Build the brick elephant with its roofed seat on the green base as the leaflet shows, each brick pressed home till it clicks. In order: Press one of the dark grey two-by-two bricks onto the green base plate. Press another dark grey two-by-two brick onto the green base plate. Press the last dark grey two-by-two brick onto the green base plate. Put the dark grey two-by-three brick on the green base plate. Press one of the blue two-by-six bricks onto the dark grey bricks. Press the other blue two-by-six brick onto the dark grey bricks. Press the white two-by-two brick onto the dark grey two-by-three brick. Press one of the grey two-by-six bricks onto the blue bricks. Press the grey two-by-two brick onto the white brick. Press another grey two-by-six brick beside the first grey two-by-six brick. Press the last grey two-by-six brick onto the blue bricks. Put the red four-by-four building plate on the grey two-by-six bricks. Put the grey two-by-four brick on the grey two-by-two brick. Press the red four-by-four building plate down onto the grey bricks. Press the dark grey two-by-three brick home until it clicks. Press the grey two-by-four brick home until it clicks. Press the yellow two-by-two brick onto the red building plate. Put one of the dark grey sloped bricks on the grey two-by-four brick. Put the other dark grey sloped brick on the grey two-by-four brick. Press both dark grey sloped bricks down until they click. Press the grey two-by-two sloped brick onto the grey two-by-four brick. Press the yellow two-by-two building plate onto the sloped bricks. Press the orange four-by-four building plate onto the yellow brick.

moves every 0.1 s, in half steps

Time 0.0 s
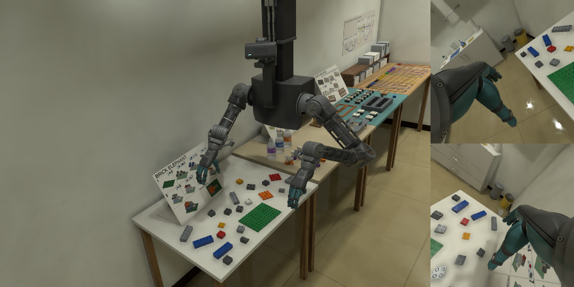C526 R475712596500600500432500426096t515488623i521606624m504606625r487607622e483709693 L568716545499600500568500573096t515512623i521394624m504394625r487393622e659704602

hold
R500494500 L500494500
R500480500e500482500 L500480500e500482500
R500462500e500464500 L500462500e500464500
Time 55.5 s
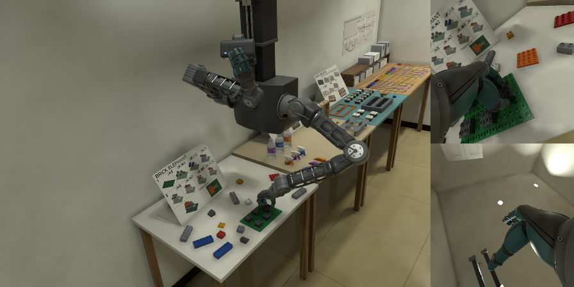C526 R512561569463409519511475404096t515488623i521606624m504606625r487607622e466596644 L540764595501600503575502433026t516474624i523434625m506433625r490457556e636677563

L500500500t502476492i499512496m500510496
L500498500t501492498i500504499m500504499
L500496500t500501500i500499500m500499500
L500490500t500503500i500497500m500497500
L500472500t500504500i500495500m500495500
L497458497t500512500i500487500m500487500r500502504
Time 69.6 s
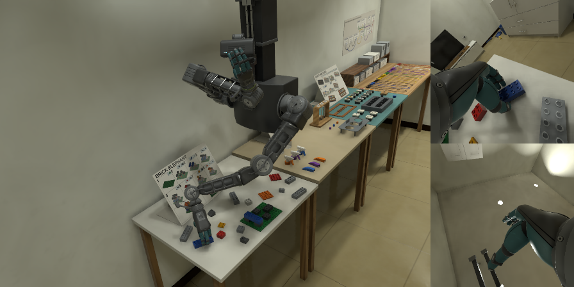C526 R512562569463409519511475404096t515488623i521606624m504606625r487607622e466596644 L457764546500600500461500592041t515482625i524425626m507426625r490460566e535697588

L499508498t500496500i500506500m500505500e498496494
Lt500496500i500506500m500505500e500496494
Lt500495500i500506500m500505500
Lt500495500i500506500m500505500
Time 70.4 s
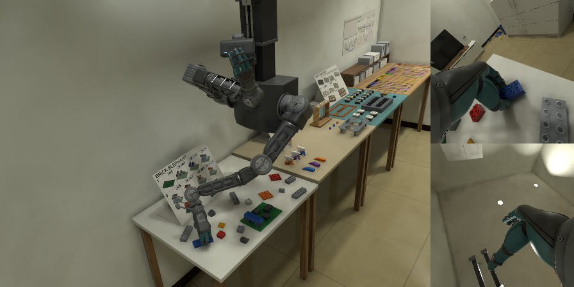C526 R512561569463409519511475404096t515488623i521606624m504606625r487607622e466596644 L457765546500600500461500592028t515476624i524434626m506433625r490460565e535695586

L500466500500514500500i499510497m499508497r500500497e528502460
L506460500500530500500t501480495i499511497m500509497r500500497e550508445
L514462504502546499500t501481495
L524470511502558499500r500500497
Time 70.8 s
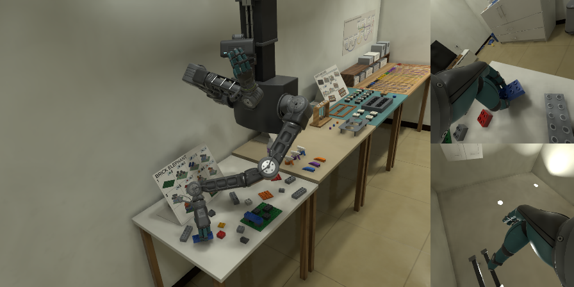C526 R512561569463409519511475404096t515488623i521606624m504606625r487607622e466596644 L458758546500600500479500598026t515475624i524434626m506433625r490460561e544697576

L532472517502564501500
L540476521501568502500t502481495r500499497
L542480521501568502500
L542486523502568499500
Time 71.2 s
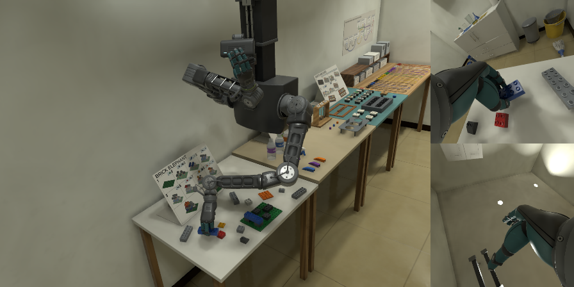C526 R512561569463409519511475404096t515488623i521606624m504606625r487607622e466596644 L466753550500600500525500597026t515475624i524434626m507433625r490459558e564699566

L542488523502568499500r500499498
L542490523502568499500
L544492522501568502500
L544492522502568501500
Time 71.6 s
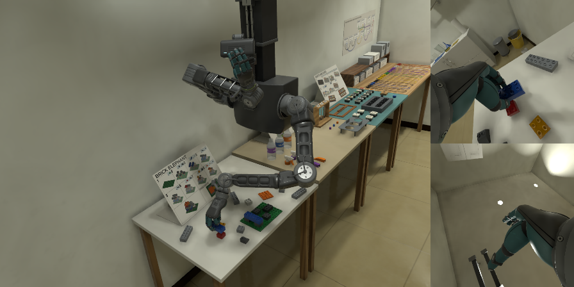C526 R512561569463409519511475404096t515488623i521606624m504606625r487607622e466596644 L475751555500600500567500574026t515475624i524434626m507433625r490458556e582696558

L544494522502568501500
L542494523502568501500e565454466
L542494523501568502500
L544492520501568502500
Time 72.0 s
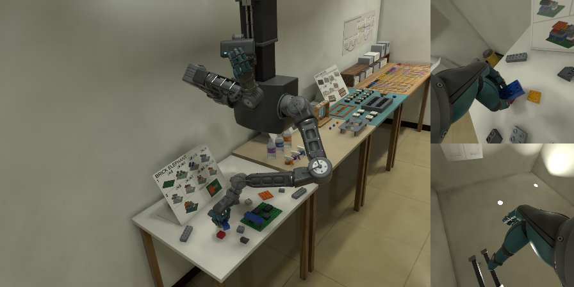C526 R512562569463409519511475404096t515488623i521606624m504606625r487607622e466596644 L484750560500600500594500535026t515475624i524434626m507433625r490458556e596688552

L544492520502568499500
L544494520502568499500
L542494521502568499500
L542494521502566501500
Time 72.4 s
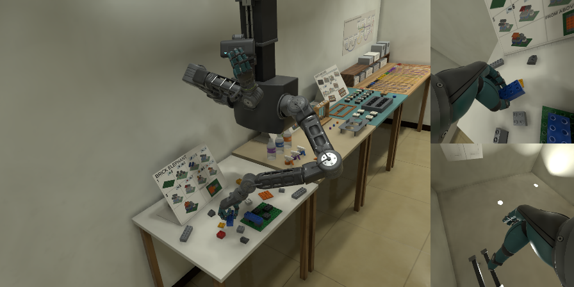C526 R512561569463409519511475404096t515488623i521606624m504606625r487607622e466596644 L493749565500600500599500488026t515475624i524434626m507433625r490458556e604679548

L542494521502566501500
L542494521502568499500
L542494521502568499500
L542494521502568499500
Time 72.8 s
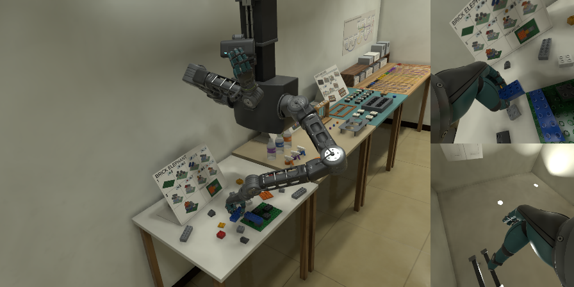C526 R512561569463409519511475404096t515488623i521606624m504606625r487607622e466596644 L502748570500600500583500444026t515475624i524434626m507433625r490458556e606673546

L542496521502568499500
L542494523500570500500
L542494523500570500500t503481495i498511497m499510496r500499500
L542494523499568498500e480496496
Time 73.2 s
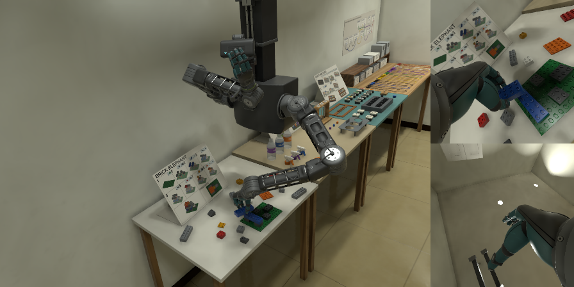C526 R512561569463409519511475404096t515488623i521606624m504606625r487607622e466596644 L511746574499600500548500412026t515475624i524434626m506433625r490458556e605673546

L542496523501568498500e477496494
L542496523500568500500e475498495
L545500524500570500500e478502496
L545500524500570500500
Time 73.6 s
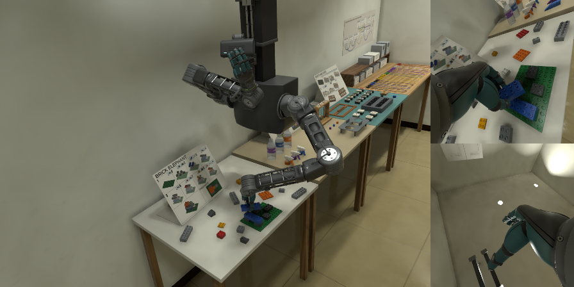C526 R512562569463409519511475404096t515488623i521606624m504606625r487607622e466596644 L520746579499600500502500400026t516475624i524434626m506434625r490457556e602673545

L542504523499568498500
L542512523499566498500
L538518522499566498500
L530524518502560499500
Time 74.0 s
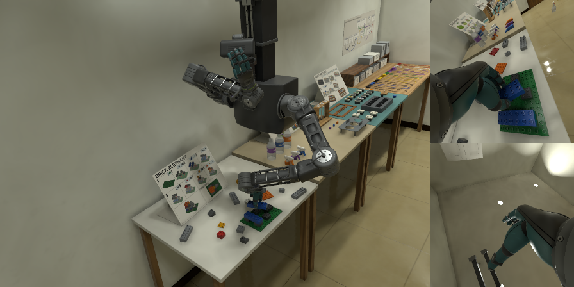C526 R512561569463409519511475404096t515488623i521606624m504606625r487607622e466596644 L528748584500600500456500410026t516475624i524434626m506434625r490457556e597674545

L521528513500554500500
L512534507500538500500
L505534503499524498500e476510503
L502522499499510498500e484504501
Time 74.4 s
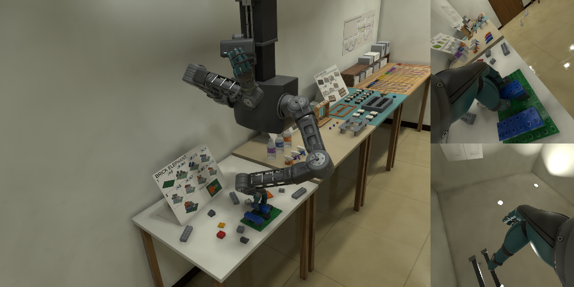C526 R512561569463409519511475404096t515488623i521606624m504606625r487607622e466596644 L531754585500600501433501426026t516475624i524434626m506434625r490457556e591677546

hold
hold
Lt501481495m500509497
hold
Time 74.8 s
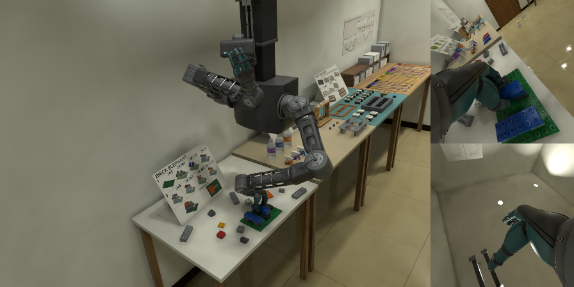C526 R512561569463409519511475404096t515488623i521606624m504606625r487607622e466596644 L531755585500600500432501427026t516475624i524434626m506434625r490457556e591677545

hold
L500500500
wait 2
L502510501501502502500
L505518503499502502500
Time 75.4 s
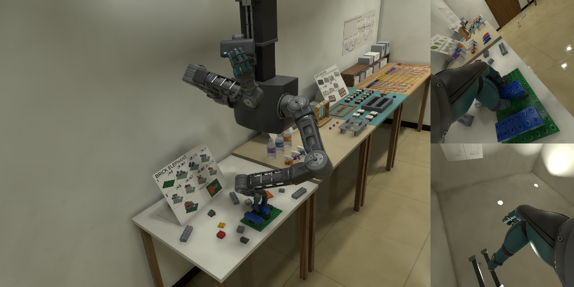C526 R512561569463409519511475404096t515488623i521606624m504606625r487607622e466596644 L531756585500600500431500427026t515475624i524434626m506434625r490457556e591677546

L506518505
L504510505
L499504502
L496502501
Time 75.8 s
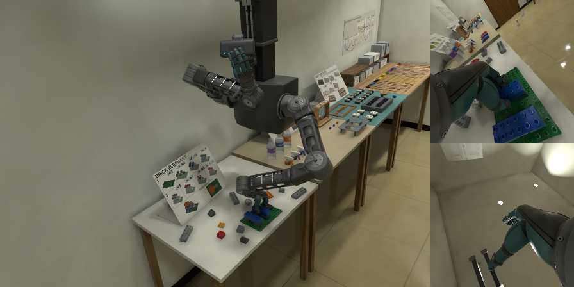C526 R512561569463409519511475404096t515488623i521606624m504606625r487607622e466596644 L532758586499600500431499428026t515475624i524434626m506434625r490457556e591678546

L495502497
L498502494
L502500493
L505502494
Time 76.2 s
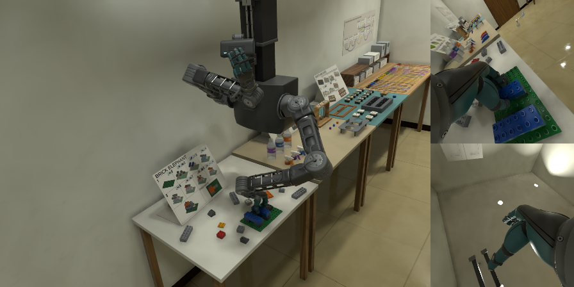C526 R512561569463409519511475404096t515488623i521606624m504606625r487607622e466596644 L531758585499600500431499428026t515475624i524434626m506434625r490457556e591679546

L506502500
L504502505
L502502508
L495502506
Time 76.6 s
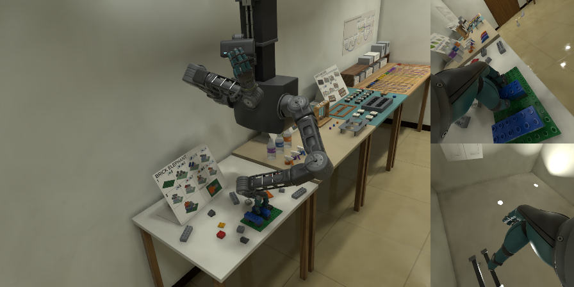C526 R512561569463409519511475404096t515488623i521606624m504606625r487607622e466596644 L532759585499600500431499427026t515475624i524434626m506434625r490457556e591679546

L494502502
L493502498
L498504494
L500504494
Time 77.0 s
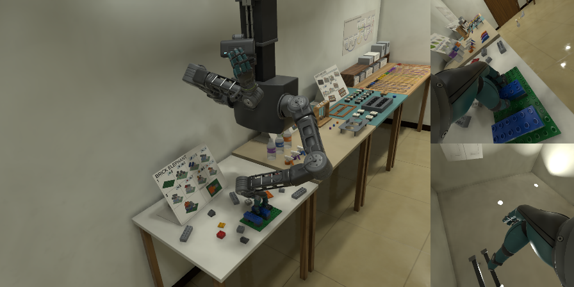C526 R512561569463409519511475404096t515488623i521606624m504606625r487607622e466596644 L531759586499600500431499428026t515475624i524434626m506434625r490457556e590679546

L503504497t500481495
L502502499
hold
hold
L502508499t502472491i498515495m499513495
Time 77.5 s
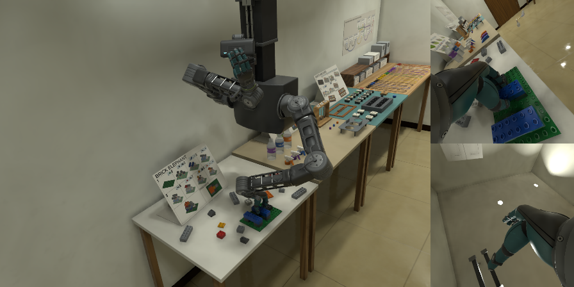C526 R512561569463409519511475404096t515488623i521606624m504606625r487607622e466596644 L531759585499600500431499428026t515475624i524434626m506434625r490457556e591679546

L502512499t503468489i498518494m499515494
L502518499t503467488
L502522499m500515494
L502524499t504467488
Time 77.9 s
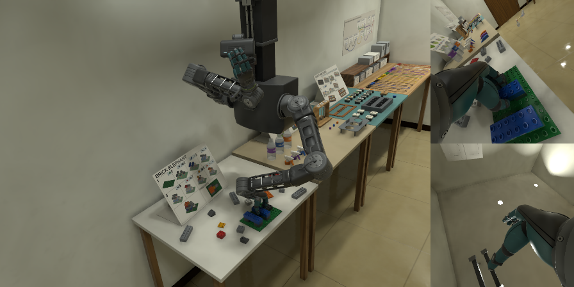C526 R512561569463409519511475404096t515488623i521606624m504606625r487607622e466596644 L531760585499600500431499428025t515475624i524435625m506434625r490457556e591679546

L502524499
hold
L502520499
L502508499
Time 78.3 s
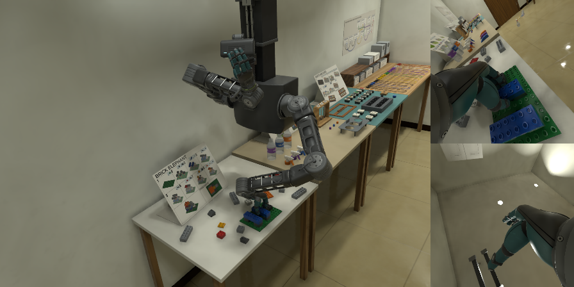C526 R512562569463409519511475404096t515488623i521606624m504606625r487607622e466596644 L531760586499600500431499428025t515475624i524435625m507434624r490457556e590680547

L502498499
L502496499
hold
hold
hold
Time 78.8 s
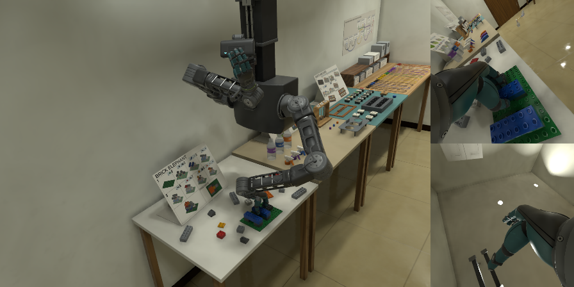C526 R512561569463409519511475404096t515488623i521606624m504606625r487607622e466596644 L532760586499600500431499428026t515475624i524435626m507434625r490457556e591679546

hold
L500498500t501482495i498509497m499508497
L500496500t499500500i500501500m500501500
L500492500t500502500i500498500m500498500
L499488498t500504500i500496500m500496500
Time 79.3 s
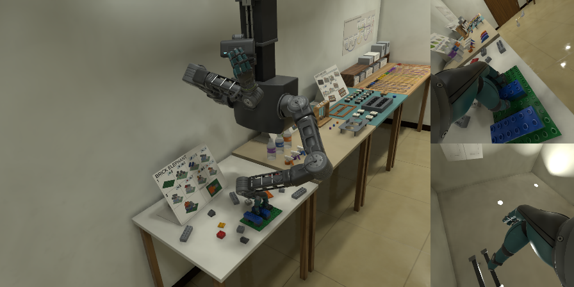C526 R512561569463409519511475404096t515488623i521606624m504606625r487607622e466596644 L532759586499600500431499428029t515478625i524434626m507433625r490457556e591679546

L499472498t501508500i500488500m500489500r500501502
L498458501500498500500t500511499i500485499m500486500r500502506
L495458510500488500500t500508500i500490500m500490500r500503507
L491468519500476500500t500503500r500502506
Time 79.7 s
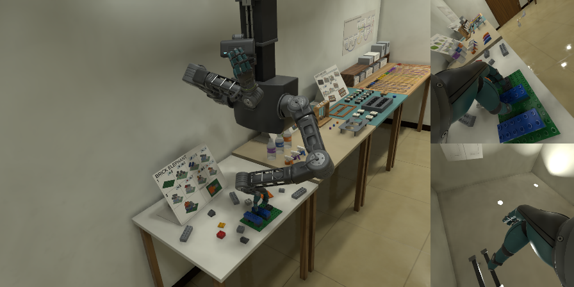C526 R512561569463409519511475404096t515488623i521606624m504606625r487607622e466596644 L531752586499600499433499426053t515487624i524420625m507420625r490459561e592677545

L485482534502464499500r500501504e510496499
L480490544502454499500t500499500r500500503e511500501
L476496551500444500500
L474498554500440500500
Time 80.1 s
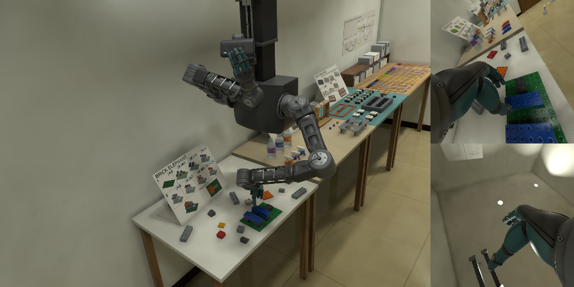C526 R512561569463409519511475404096t515488623i521606624m504606625r487607622e466596644 L527750594500600499459499409053t515487624i524420626m507419625r490460566e595677546

L473500556500438500500
L473502556502436501500
L473504556502436501500
L475510556500438500500
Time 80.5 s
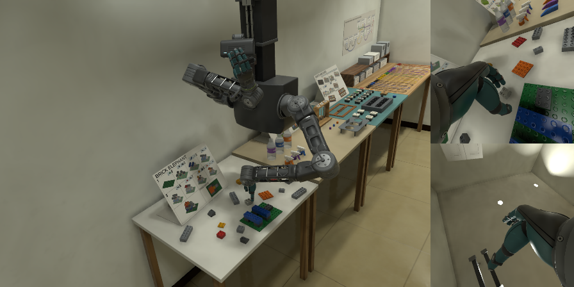C526 R512561569463409519511475404096t515488623i521606624m504606625r487607622e466596644 L522750605500600500502500400053t515487624i524420626m507419625r490460566e599680548

L476516551500442500500
L478522544501446502500
L486530531501452502500
L495534518500462500500e516514512
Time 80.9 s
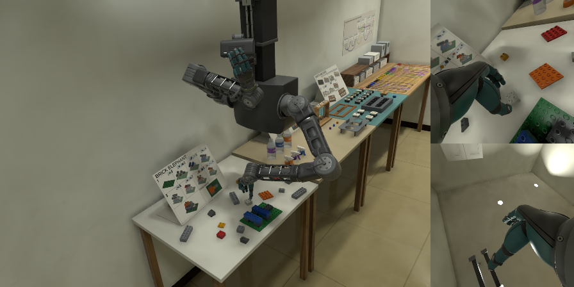C526 R512561569463409519511475404096t515488623i521606624m504606625r487607622e466596644 L517754614500600500539500408053t515487624i524420626m507419625r490460566e602685551

L498526507500478500500
hold
L499502498501498502500
hold
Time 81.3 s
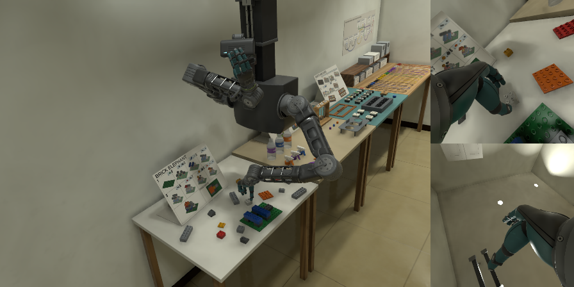C526 R512561569463409519511475404096t515488623i521606624m504606625r487607622e466596644 L517757615500600500548500412053t515487624i524420626m507419625r490460566e603686552

hold
hold
hold
L502522499t500495500i500505500m500505500
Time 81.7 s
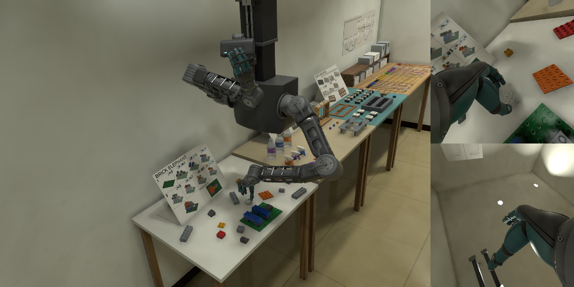C526 R512561569463409519511475404096t515488623i521606624m504606625r487607622e466596644 L517757615499600500548501412053t515487624i524420626m507419625r490460566e603686552

L505544496499500498500
L506550498t500495500i500505500
L502536499t500496500i500506500m500505500
L500520500t500496500i500506500m500505500
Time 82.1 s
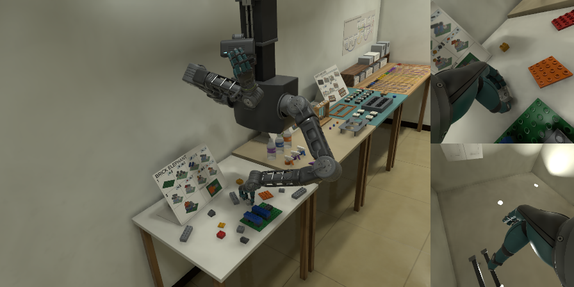C526 R512561569463409519511475404096t515488623i521606624m504606625r487607622e466596644 L518766615500600500548500412040t515481624i524427626m507426625r490460566e602688553

Lt500496500i500506500
Lt500496500i500506500m500505500
Lt500496500i500506500m500505500
Lt500496500i500506500
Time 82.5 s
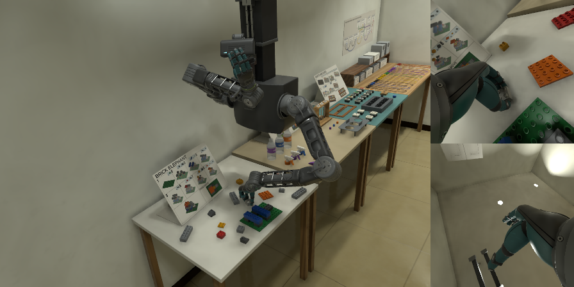C526 R512561569463409519511475404096t515488623i521606624m504606625r487607622e466596644 L518766615500600500548500412030t515478625i524434626m507432625r490460566e602689554

Lt500500499i499502500m500505500
Lt500496499i499503499m499501500
L500498500t501488498i499506498m499504499r500500498
L503482497t502480496i499509497m499506497r500500497
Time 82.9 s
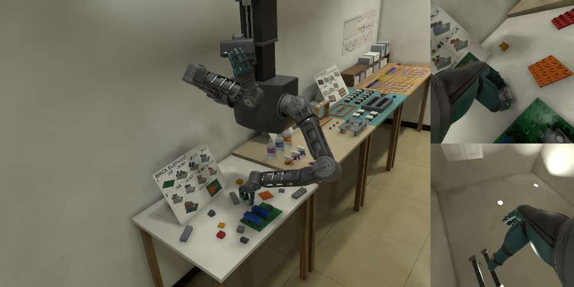C526 R512561569463409519511475404096t515488623i521606624m504606625r487607622e466596644 L518766615500600500548500412028t515477624i524435626m506433625r490460565e602688554

L509464489500496500500t502480495i499510497m500507497
L528456469500486500500t501480495i498512497m500509497r500500497
L550460450500478500500r500500497
L566464434500474500500
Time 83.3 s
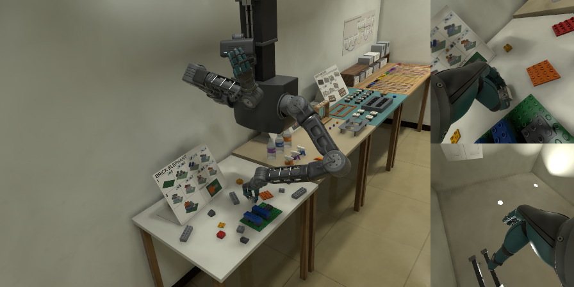C526 R512561569463409519511475404096t515488623i521606624m504606625r487607622e466596644 L525758608500600500557500418027t515476624i524435626m506434625r490460561e611682552

L571468431500472500500r500499497
L566476434500474500500
L556486443499478498500
L538506461499484498500t502480495r500499498
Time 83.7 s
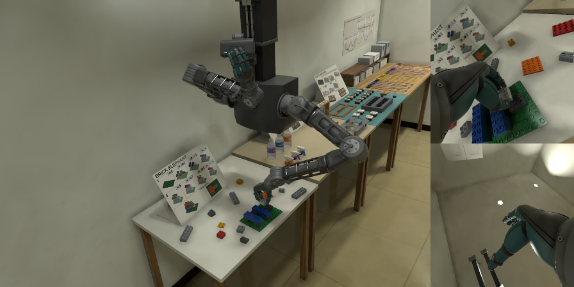C526 R512561569463409519511475404096t515488623i521606624m504606625r487607622e466596644 L537754595500600500570500429027t514476624i524435626m506434625r490459558e629668553

L521520479
L508520491500496500500
Lr500499498
hold
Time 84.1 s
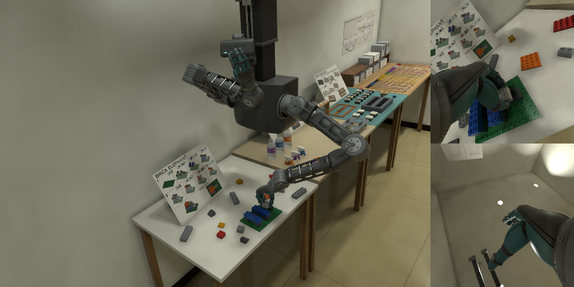C526 R512561569463409519511475404096t515488623i521606624m504606625r487607622e466596644 L539757593500600500572500431027t514476624i524435626m506434625r490458556e631666554

hold
hold
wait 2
L501508504501494502500
L502514508502488501500
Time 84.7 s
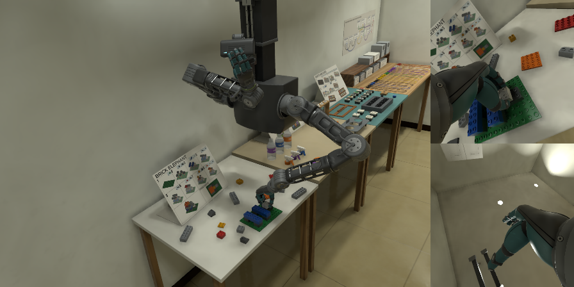C526 R512561569463409519511475404096t515488623i521606624m504606625r487607622e466596644 L539758594500600500574500433027t514476624i524435626m506434625r490457555e631666554

L505514509
L504508507500496500500
L499504504
L496502501
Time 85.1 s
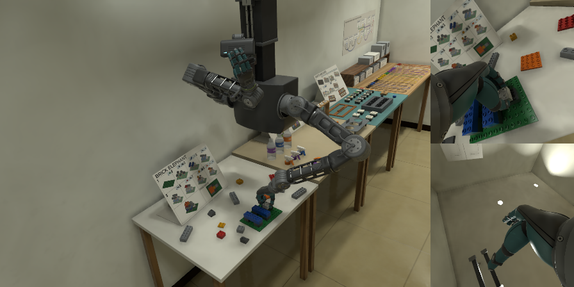C526 R512561569463409519511475404096t515488623i521606624m504606625r487607622e466596644 L539759595500600501576501435027t514476624i523436626m506434625r490457555e632667555

L495502497
L496502495
L500502494
L505502496
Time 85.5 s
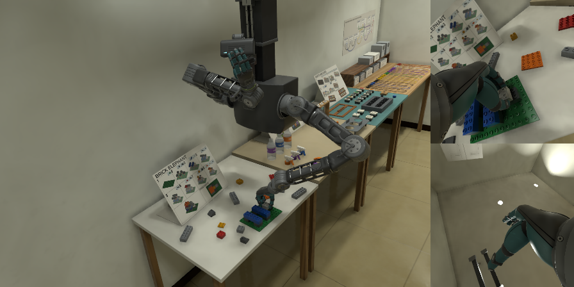C526 R512562569463409519511475404096t515488623i521606624m504606625r487607622e466596644 L539759594500600501576501435027t515476624i524435626m506434625r490457555e631667555

L506502500
L506502505
L500504506
L498504507
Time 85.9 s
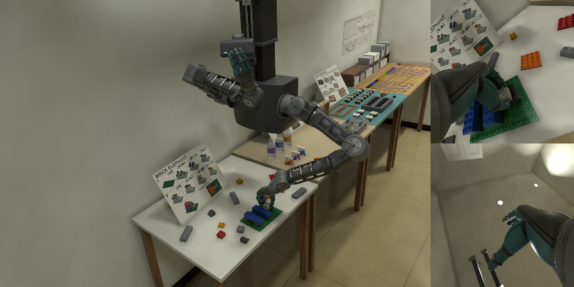C526 R512561569463409519511475404096t515488623i521606624m504606625r487607622e466596644 L539759595500600501576501435026t514476624i523436626m506434625r490457555e632667555

L495504504
L494504500
L497504497
L501504496
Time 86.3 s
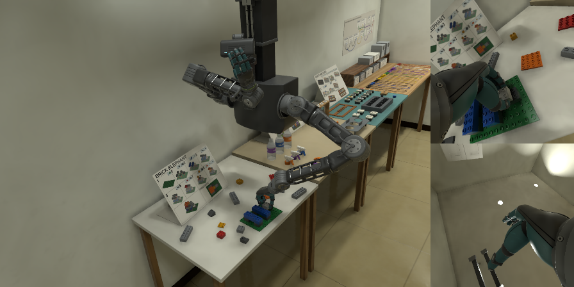C526 R512562569463409519511475404096t515488623i521606624m504606625r487607622e466596644 L539759595500600501576501435026t515476624i523436626m506434625r490457555e631668555

hold
L502504499
hold
hold
L502508499t503477493i499512496m499510496
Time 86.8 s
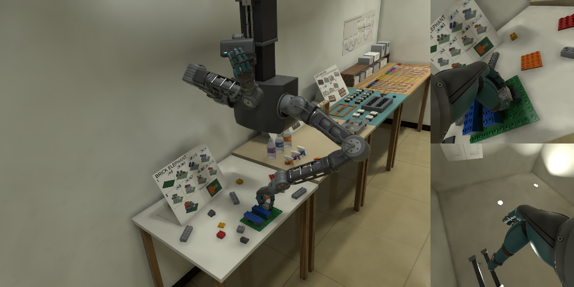C526 R512561569463409519511475404096t515488623i521606624m504606625r487607622e466596644 L539759595500600501576501435026t514476624i523436626m506434625r490457555e631667555

L502512499t504470490i498515494m499513494
L502516499t504469489i498516494
L502518499
L502518499
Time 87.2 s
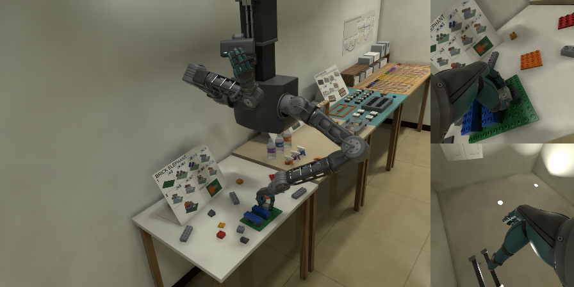C526 R512561569463409519511475404096t515488623i521606624m504606625r487607622e466596644 L539760595500600501576501435026t515476624i524436625m506434624r490457555e631668555

L502518499
hold
L502516499
L502508499
L502500499
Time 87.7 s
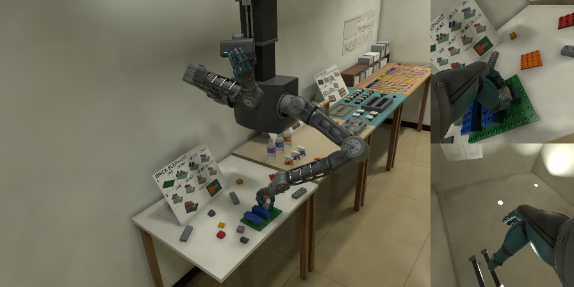C526 R512562569463409519511475404096t515488623i521606624m504606625r487607622e466596644 L539761595500600501576501435026t515476624i524436625m506435624r490457555e631668555

L502500499
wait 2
L500500500t501484496i499508498m500507498
L500498500t500501500i500501500m500501500
L500494500t500502500i500498500m500498500
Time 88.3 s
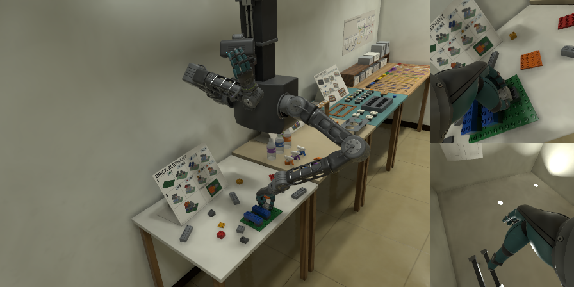C526 R512561569463409519511475404096t515488623i521606624m504606625r487607622e466596644 L539760595500600501576501435027t514477624i524436626m506434625r490457555e631668555

L500488500t500504500i500496500m500496500
L500472500t500508500i500487500m500489500r500501503
L496458499t501511500i500485500m500487500r500501505
L479454494500496500500t501506500r500501506
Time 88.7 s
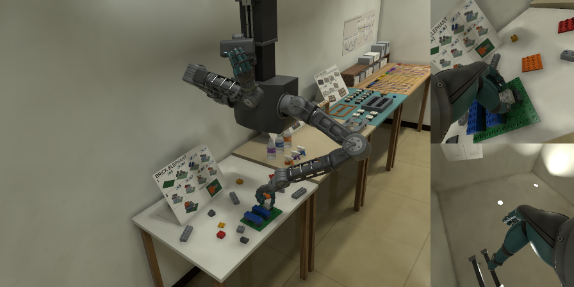C526 R512561569463409519511475404096t515488623i521606624m504606625r487607622e466596644 L539755595500600501576501435046t514485624i524424626m506424625r490458558e632665555

L456462486500494500500i499495500m500496500r500501506
L427476478500492500500t500499500r500501505e456522480
L405490470500490500500r500501504
L394500467500488500500
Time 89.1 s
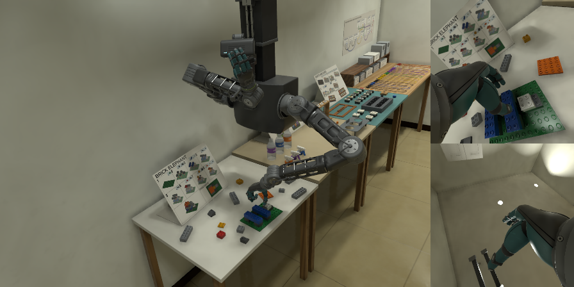C526 R512561569463409519511475404096t515488623i521606624m504606625r487607622e466596644 L527750591500600501579500439053t515487624i523419626m506420625r490459565e625669552

L394504467500486500500
L395504469500486500500
L394504467501488502500
L394504467499488502500
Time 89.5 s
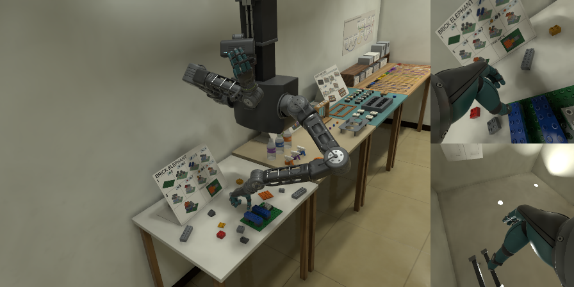C526 R512561569463409519511475404096t515488623i521606624m504606625r487607622e466596644 L505751584500600501584500446052t515487624i523419626m506420625r490460566e609678549

L393504465498488501500
L396504467498488501500e411522497
L394504467500488500500e411516502
L396504467500486500500e410514506
